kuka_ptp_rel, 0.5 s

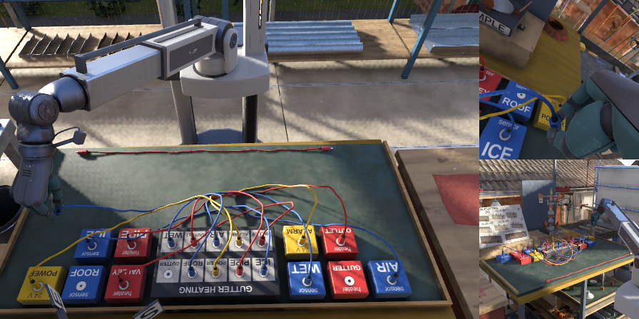R joints 29 106 250 11 -71 -13, 773 -351 199, 1 5 -100, 96 -27 0, 0, tips 14 41 121, 16 63 122, 7 32 69, -8 29 63, -17 31 56. Torso joints 575. Base. Camera 1197 34 849, -64 4 -77, 6 100 0

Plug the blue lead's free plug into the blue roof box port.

PTP_REL {A1 1.80, A2 -5.30, A3 36.7, A4 17.14, A5 8.00, A6 14.66}
